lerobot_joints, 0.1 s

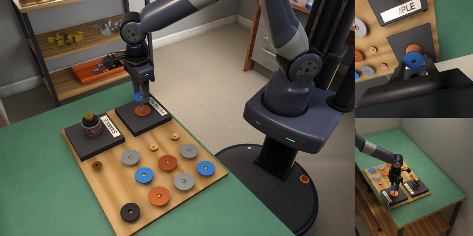R joints 43 40 75 0 65 -29, 426 -341 110, -1 1 -100, -25 -97 -1, 50. Torso joints 452. Base. Camera 885 209 656, -56 -48 -68, -66 75 1
{"j1.pos": 43.0, "j2.pos": 40.1, "j3.pos": 75.4, "j4.pos": 0.1, "j5.pos": 65.0, "j6.pos": -28.7, "grip.pos": 45, "t1.pos": 452.2, "forward.pos": 0.0, "left.pos": 0.0, "turn_left.pos": 0.0}

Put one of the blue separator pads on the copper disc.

{"j1.pos": 43.0, "j2.pos": 41.4, "j3.pos": 76.3, "j4.pos": 0.1, "j5.pos": 62.8, "j6.pos": -28.7, "grip.pos": 33, "t1.pos": 452.2, "forward.pos": -0.2, "left.pos": 0.1, "turn_left.pos": 0.0}
